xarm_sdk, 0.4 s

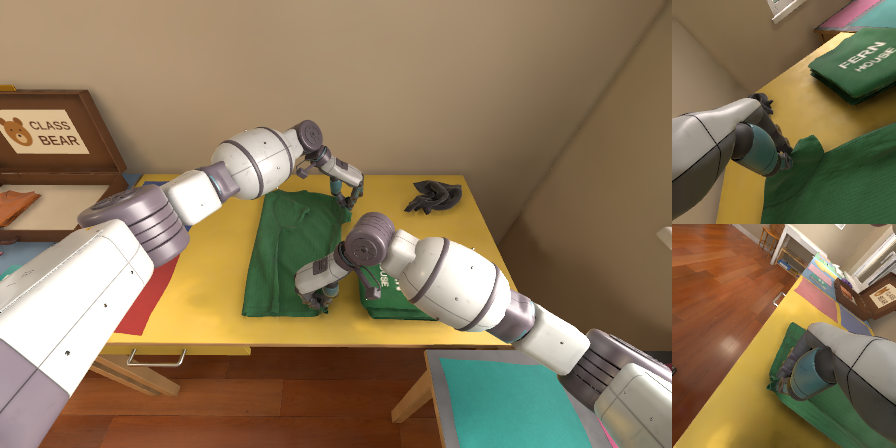R 526 42 775, 0 -4 -100, 0 100 -4, 0, tips 20 47 154, 27 66 155, 6 64 154. L 852 -34 800, 0 -4 -100, 0 100 -4, 0, tips 21 -47 154, 30 -65 156, 7 -61 154. Base. Head 0 48. Camera 203 0 1422, 67 0 -74, 0 -100 0
right.set_servo_cartesian([525.8, 41.7, 774.8, -177.9, 0.3, 179.8])
right.set_gripper_position(0)
right.move_thumb(19.8, 47.5, 153.8)
right.move_index(26.9, 65.9, 155.0)
right.move_middle(5.5, 63.5, 154.4)
left.set_servo_cartesian([851.6, -34.4, 800.2, -177.6, -0.1, -179.8])
left.set_gripper_position(0)
left.move_thumb(21.3, -47.5, 153.9)
left.move_index(30.3, -65.2, 155.7)
left.move_middle(7.1, -61.4, 154.3)
base.move(0.0, 0.0, 0.0)
head.move(0.1, 48.0)

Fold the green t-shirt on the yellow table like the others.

right.set_servo_cartesian([526.0, 52.4, 787.5, -175.3, 0.3, 179.9])
right.move_thumb(26.0, 84.4, 137.1)
right.move_index(29.0, 42.5, 144.3)
right.move_middle(6.7, 52.5, 148.6)
left.set_servo_cartesian([851.0, 13.0, 833.4, -175.1, -0.3, -179.8])
left.move_thumb(25.3, -84.1, 137.1)
left.move_index(28.3, -37.8, 142.8)
left.move_middle(6.9, -50.9, 147.6)
base.move(-0.1, 0.0, 0.0)
head.move(0.2, 48.0)
